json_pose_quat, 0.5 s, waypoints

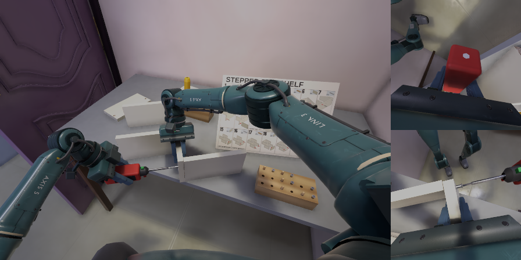R 503 -132 81, -45 9 -89, 21 98 0, 18. L 503 41 79, -7 -51 -86, 98 -21 4, 42. Base. Head -22 42. Camera 107 -31 580, 69 -28 -67, -37 -93 0
{"right": {"position": [0.503, -0.132, 0.081], "rotation": [0.233, -0.102, -0.967, -0.024], "gripper": 0.018}, "left": {"position": [0.503, 0.041, 0.079], "rotation": [0.183, 0.754, 0.601, -0.193], "gripper": 0.042}, "base": [0.000, 0.000, 0.000], "head": [-0.382, 0.733]}

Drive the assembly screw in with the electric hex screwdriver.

{"right": {"position": [0.504, -0.126, 0.081], "rotation": [0.231, -0.111, -0.966, -0.031], "gripper": 0.000}, "left": {"position": [0.502, 0.032, 0.079], "rotation": [0.193, 0.754, 0.600, -0.185], "gripper": 0.032}}
